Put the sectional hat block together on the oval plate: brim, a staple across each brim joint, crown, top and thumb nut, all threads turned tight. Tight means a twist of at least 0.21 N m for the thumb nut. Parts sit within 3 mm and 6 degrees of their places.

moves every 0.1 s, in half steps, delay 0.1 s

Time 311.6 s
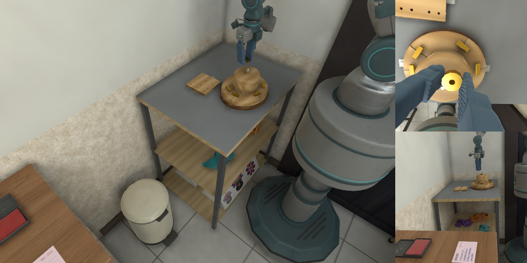C548 R555637477505600507575491565027e597498435

R507500487
R501498499
hold
hold
hold
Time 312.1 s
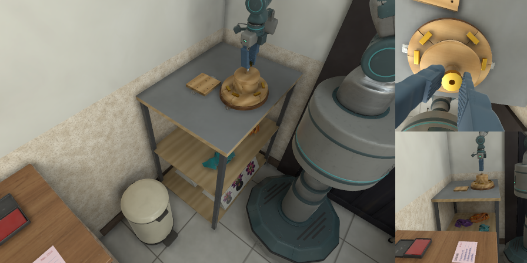C548 R556638473506600507569491572027e597497433

R503502497496506501500
R503508497492510500500
R503510497494510500500
R501510499
R503508497
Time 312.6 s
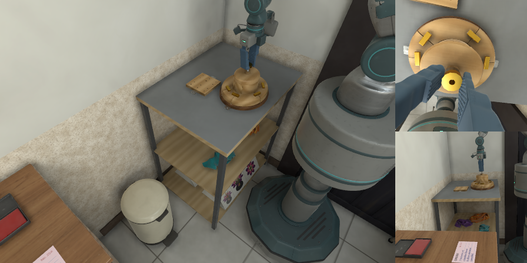C548 R557640472506600503573494568027e596499435

R501508499
R503512500
R503516500
hold
R504516498
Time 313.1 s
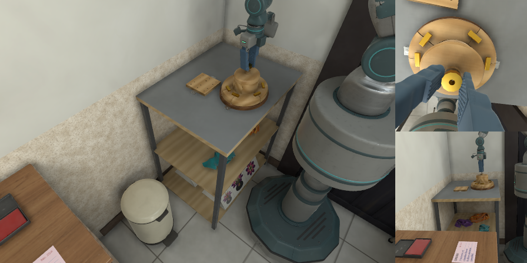C548 R556641472505600503573495568027e596499436

hold
hold
R504504498
R504492498
R504480498500500500500
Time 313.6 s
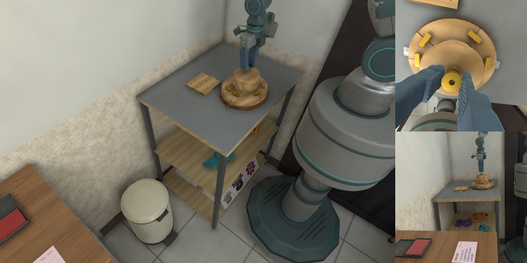C548 R556641472505600503573494568027e596499436

R501470499
R503476500
hold
hold
hold
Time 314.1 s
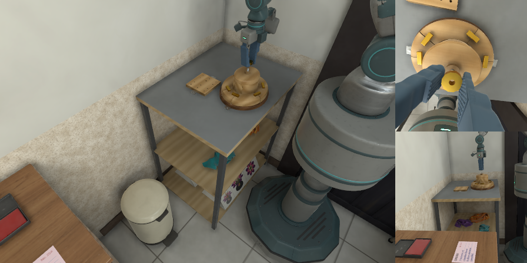C548 R557637472505600503573495568027e598497434

R501502499507498510500
R501508499512496517500
R501504499510498512500
hold
R500498500501500501500
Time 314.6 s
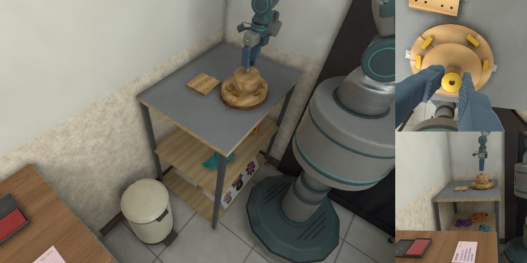C548 R556638472497600509573496569027e600496433

hold
hold
R503504497
R503510497501500501500
R501512499
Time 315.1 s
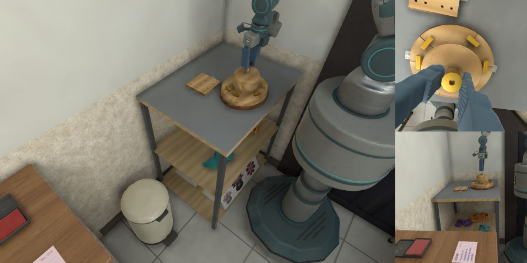C548 R556639472497600509573496569027e600496433

R501510499
R501508499
R504510498
R503512500
R503510500
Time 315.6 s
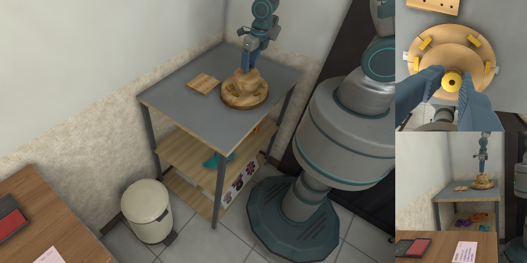C548 R556642472496599510573496569027e598498434

hold
R503504500
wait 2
R506502497500542500500
R508500491500586500500
R507500488500612500500
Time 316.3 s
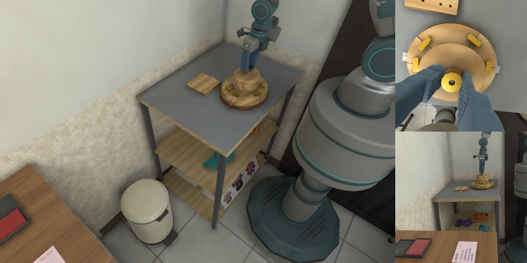C548 R556643472497599510579496561027e597498434

R506500485500620500500
R502500486500624500500
R499500486498626500500
R496500486498626500500
R493500488500626500500
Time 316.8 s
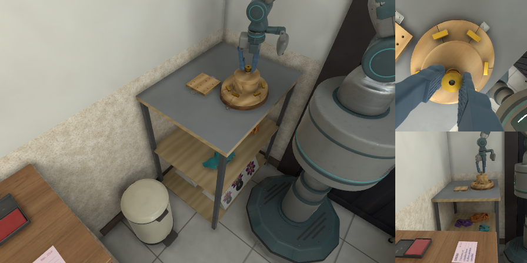C548 R557643469506600508596496473027e594499434

R492500491498626501500
R490500493499626501500
R488500498500624500500
R487500500500626500500
R488500503498626502500
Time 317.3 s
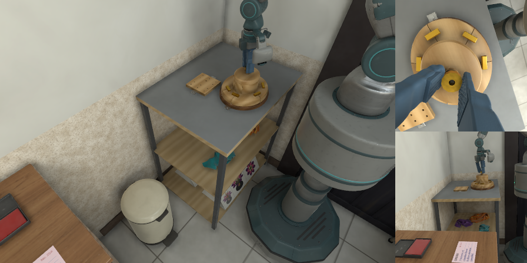C548 R555643466508600497507496400027e592501436

R487500506498626500500
R489500511498624501500
R492500513499626503500
R495500514501626501500
R498500515500626500500
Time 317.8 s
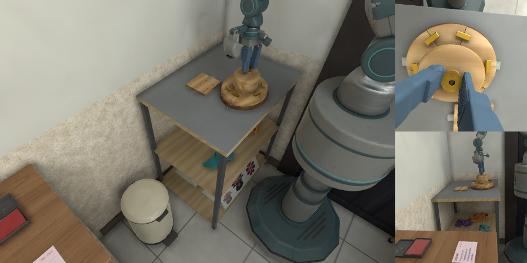C548 R551643467500600490414495449027e593502439

R501500515500624500500
R505500516500624500500
R508500515500626500500
R511500513500626500500
R514500510500624500500
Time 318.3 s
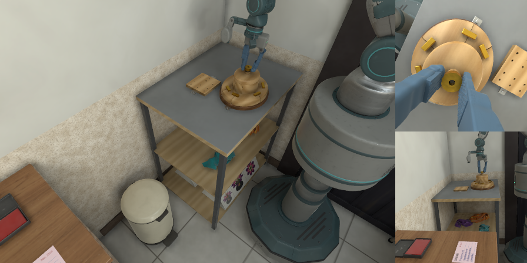C548 R551643471491599495417495555027e596500439

R516500507501620499500
R516500505501616498500
R516500502500614500500
R514500500500596500500
R510500499500554500500
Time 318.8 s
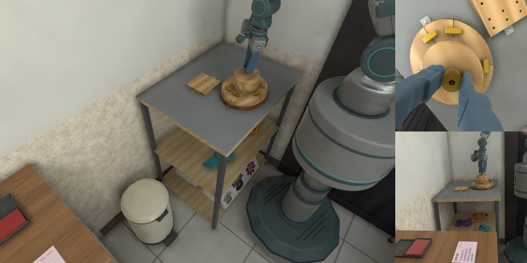C548 R554643473490599505507495600027e598498437

hold
hold
R502500499500500500510
R502500499500500500508
hold
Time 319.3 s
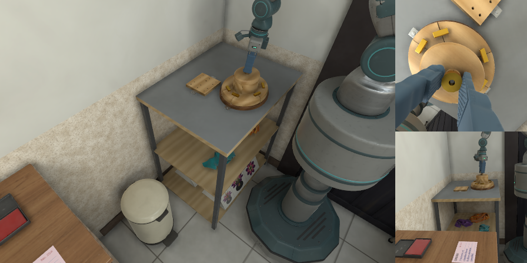C548 R555643473492599507530496595027e598498436

hold
hold
R501496502501482498500
R499496504501458496500
R493496504502424493500
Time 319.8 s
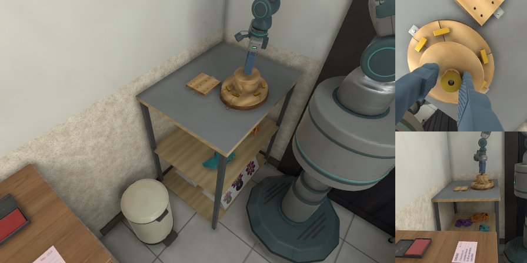C548 R555644473492599507526495597035e597498436

R488496500503396493500
R484496494504380496500
R486496491505376497500
R488496488507376499500
R491496486507376500500
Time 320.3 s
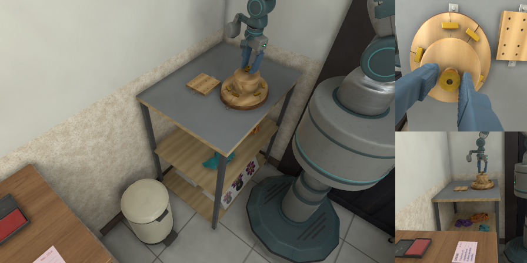C548 R551643473493600504432492573035e596499437

R496496483506378500500
R498496483503380501500
R501498481500378500500
R505498482498376500500
R509498481498376502500
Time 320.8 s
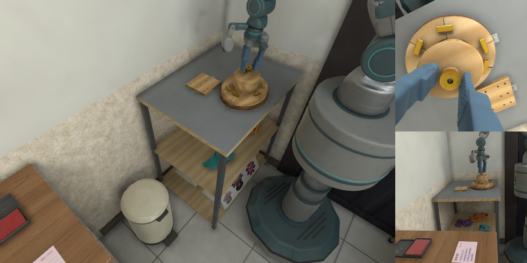C548 R550643468491600498404491473035e596499436

R513498484499376502500
R516498487500376500500
R520498490500374500500
R522498494500376500500
R523498500500376500500
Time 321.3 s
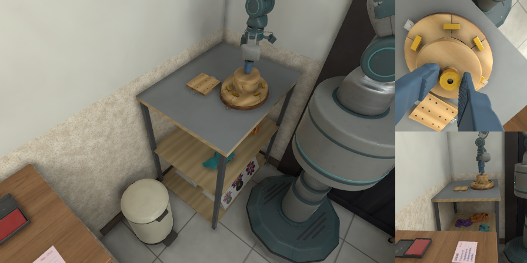C548 R553643465497600492482491402035e595500437

R520498503500376500500
R517498507500376500500
R517498511502376501500
R515498513502376501500
R511498515501376499500
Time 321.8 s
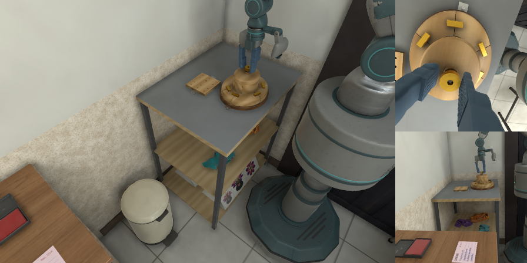C548 R558643467506600495580493441035e595500437

R505498518502376499500
R501498516502380499500
R497496514500388500500
R497496510500422500500
R499498504502466501500
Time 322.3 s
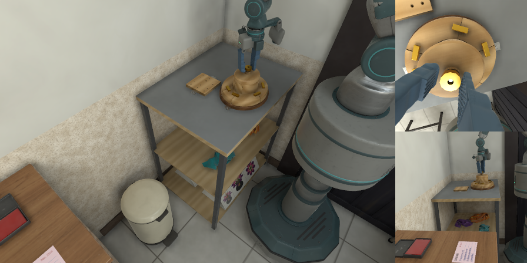C548 R558643471508600503594492532035e594500436

hold
R503498499
R503498499500500500484
hold
hold
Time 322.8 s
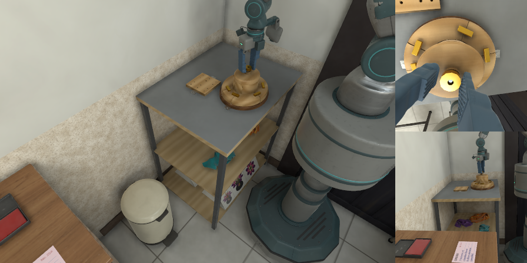C548 R558643471507600505588492547035e594500436

hold
hold
hold
R504496500499502502500
R506496497499536502500
R506496489500584500500
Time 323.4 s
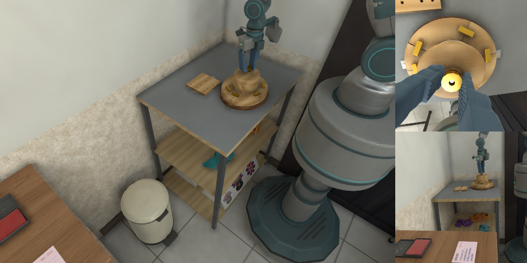C548 R557643471507600504588492546027e594500436

R505496485500614500500
R502496484498620500500
R498496486498618500500
R495496487500616500500
R492496488500616500500
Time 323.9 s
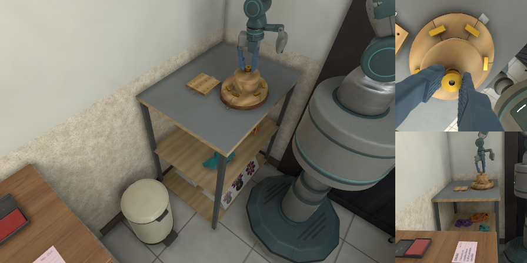C548 R557643468507600498595492469027e594500437

R490496490498618501500
R488496492499618501500
R489496496498616499500
R487496500498616499500
R488496503498616502500
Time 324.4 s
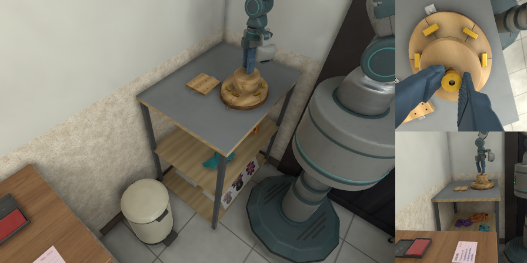C548 R554643466500600492510492401027e595500437

R486496505500616502500
R488496508498616501500
R491496512498618501500
R494496514500618500500
R497496515502616501500
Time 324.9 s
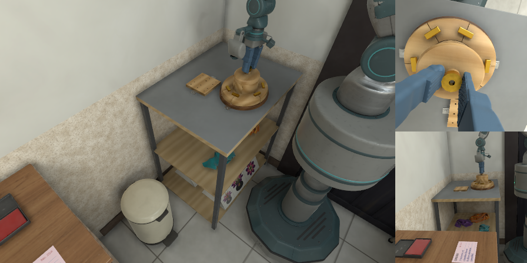C548 R551643467493600495419491442027e596500437

R500496515502616501500
R503496517502616500500
R506496516500616500500
R509496514500616500500
R512496512500618500500
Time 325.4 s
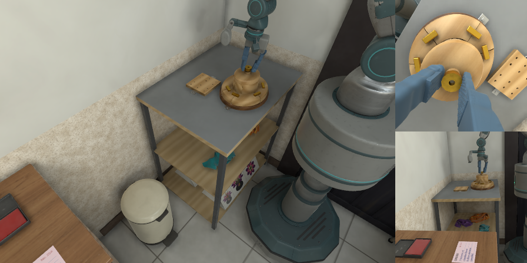C548 R550643470491600503406491532027e596499436

R515496511502618499500
R516496509501616499500
R518496505501616498500
R518496502500616500500
R514496499500584500500
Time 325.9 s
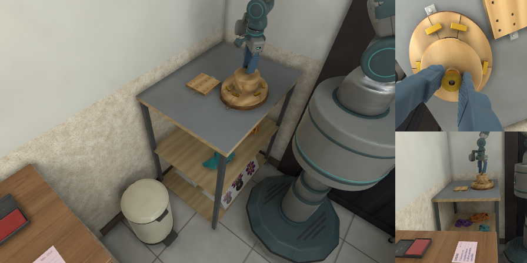C548 R553643473498600508490491599027e595499435

R508496501500540500500
R504496501
hold
R502496501502498499510
R502496501502498499508
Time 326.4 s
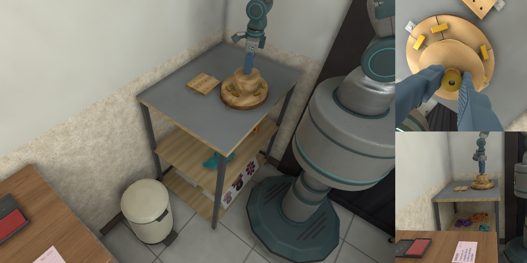C548 R555643473501600508529492595027e595499436

hold
R504498499
hold
R500498500500484500500
R497498505500460500500
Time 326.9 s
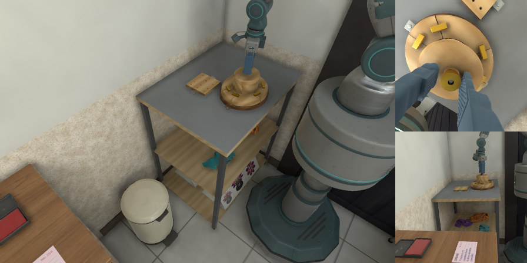C548 R555643473501600509528491596035e595499435

R493498504500428500500
R488498500500402500500
R486498494500386500500
R487498491500382500500
R488498488499380502500
